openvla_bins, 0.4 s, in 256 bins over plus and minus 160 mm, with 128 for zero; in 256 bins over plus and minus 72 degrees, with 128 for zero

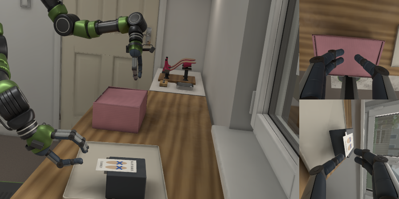R -197 155 1029, 92 37 14, 39 -89 -24, 24, tips 0 -21 145, 12 20 147, -12 20 147. L -58 -107 1605, 2 97 26, -11 26 -96, 25, tips 0 22 146, 12 -21 147, -12 -20 146. Base. Camera 555, 9 -96 -27

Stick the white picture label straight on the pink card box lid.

151 148 136 128 128 128 29 128 131 128 128 125 128 128 125 127 128 128 128 128 128 128 50 128 128 128 128 128 128 128 128 128 128 128 128
